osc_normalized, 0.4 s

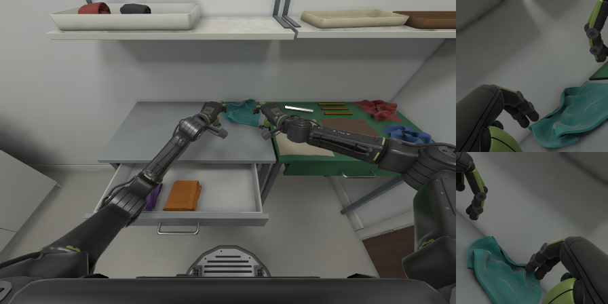R 644 -137 859, 55 23 -80, 74 30 60, 53, tips 15 13 124, 24 81 125, 6 81 125, -10 40 66, -21 39 60. L 661 30 856, 57 -23 -79, -73 30 -62, 51, tips 15 -14 124, 24 -80 125, 6 -81 125, -10 -40 66, -22 -39 59. Base. Head 0 50. Camera 100 -1 1281, 64 0 -77, 0 -100 0

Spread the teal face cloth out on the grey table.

[0.190, 0.010, -0.038, -0.003, -0.014, 0.046, 0.03, 0.001, 0.007, 0.000, 0.000, -0.017, 0.000, 0.000, -0.010, -0.006, 0.000, 0.000, -0.007, 0.000, 0.000, 0.000, 0.204, -0.121, -0.038, -0.016, -0.010, -0.037, -0.04, -0.001, -0.011, 0.002, 0.000, 0.000, 0.006, 0.000, 0.000, 0.000, 0.000, 0.000, 0.000, 0.000, 0.000, 0.000, 0.000, 0.000, 0.000, 0.000, 0.000]
